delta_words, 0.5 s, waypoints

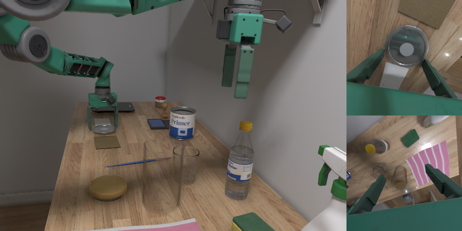R 132 104 578, 0 100 0, 5 0 -100, 104. L -277 414 1152, 0 100 0, -91 0 -42, 99. Base. Camera 435, 2 29 96, 100 -6 0

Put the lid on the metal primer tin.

R right 0 L right 13 up 52 ccw 1 close 10 B500500500
